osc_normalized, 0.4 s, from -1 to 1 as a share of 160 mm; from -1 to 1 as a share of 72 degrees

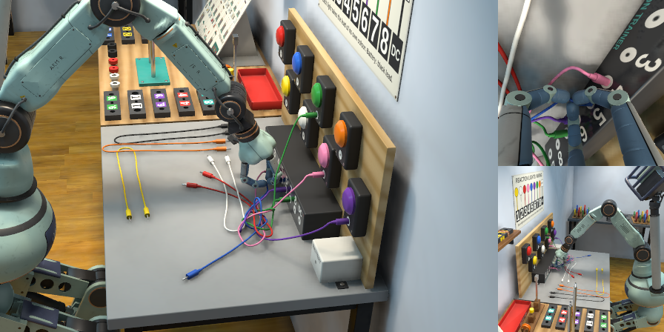R 582 -26 34, 46 0 -89, 89 1 46, 18, tips 0 -26 134, 8 -9 132, -8 -9 132. Base. Camera 202 -1495 988, 18 84 -52, 98 -19 4

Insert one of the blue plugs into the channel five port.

[-0.124, -0.002, -0.010, 0.000, 0.000, 0.000, 1.00, 0.000, 0.000, 0.000, 0.000, 0.000, 0.000, 0.000, 0.000, 0.000, 0.003, 0.000, 0.000]
